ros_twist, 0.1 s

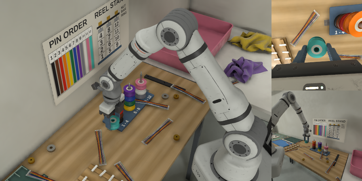R 376 -395 909, 0 0 -100, -81 -59 0, 55. Base. Camera 627 495 1896, -27 -70 -66, -93 36 1

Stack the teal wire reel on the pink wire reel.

twist: {linear: {x: -0.182, y: -0.108, z: 0.079}, angular: {x: 0.00, y: 0.00, z: 0.00}}
gripper: {position: 0.051}
cmd_vel: {linear: {x: 0.000, y: 0.000}, angular: {z: 0.00}}
